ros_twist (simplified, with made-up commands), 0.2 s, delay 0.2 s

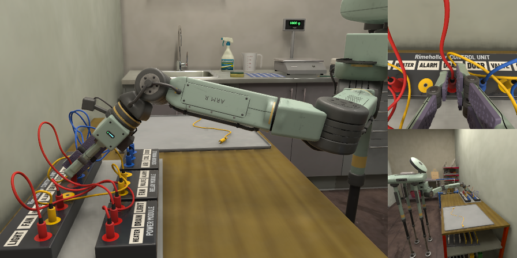R 958 196 84, 72 0 -69, 0 -100 0, 12. Base. Camera 768 894 357, -9 -96 -27, -100 9 0

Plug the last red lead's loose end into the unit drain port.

twist: {linear: {x: 0.002, y: 0.001, z: -0.032}, angular: {x: -0.01, y: -0.08, z: 0.00}}
gripper: {position: 0.003}
cmd_vel: {linear: {x: 0.000, y: 0.000}, angular: {z: 0.00}}
